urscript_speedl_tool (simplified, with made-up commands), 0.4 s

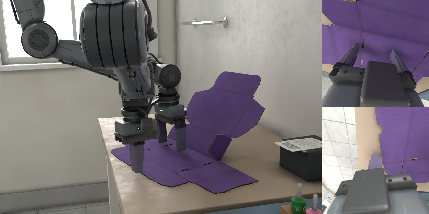R -70 355 930, -1 100 -1, 85 1 52, 0. L 22 360 1140, 6 100 4, 52 0 -85, 94. Base. Camera 1182, -1 21 98, 100 3 0

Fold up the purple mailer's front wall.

right: speedl(in_tool([0.002, 0.002, 0.000, 0.00, 0.00, 0.00]), a=5)
right: rq_move(255)
left: speedl(in_tool([0.000, 0.000, 0.000, 0.00, 0.00, 0.00]), a=5)
left: rq_move(0)
set_base([0.000, 0.000, 0.000])
